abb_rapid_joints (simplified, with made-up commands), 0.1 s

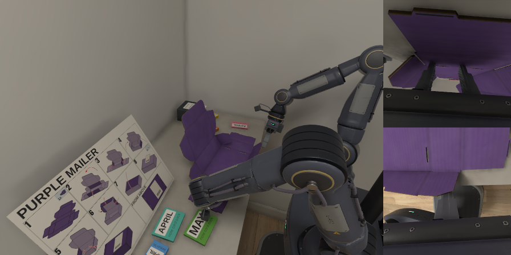R joints 16 0 10 125 6 48 -14, 340 -193 37, 12 40 -91, 7 -91 -40, 0. L joints -2 27 -12 110 44 59 52, 422 98 18, -1 -78 -62, 100 -1 0, 42. Torso joints 351. Base. Camera 261 641 628, 40 -74 -54, -88 -48 0
T_ROB_R: MoveAbsJ [16.3,0.1,9.8,125.4,6.3,48.2,-14.5], v10, fine, tool0;
T_ROB_R: g_MoveTo 0.0;
T_ROB_L: MoveAbsJ [-1.6,27.1,-11.6,109.7,43.7,58.6,52.0], v10, fine, tool0;
T_ROB_L: g_MoveTo 42.1;
Set_torso [350.9];
Set_base [0.0,0.0,0.0];

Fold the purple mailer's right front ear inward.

T_ROB_R: MoveAbsJ [14.6,4.2,10.9,119.5,3.7,50.9,-9.5], v300, fine, tool0;
T_ROB_L: MoveAbsJ [-2.0,27.7,-11.7,110.1,43.1,57.2,51.9], v60, fine, tool0;
Set_torso [350.1];
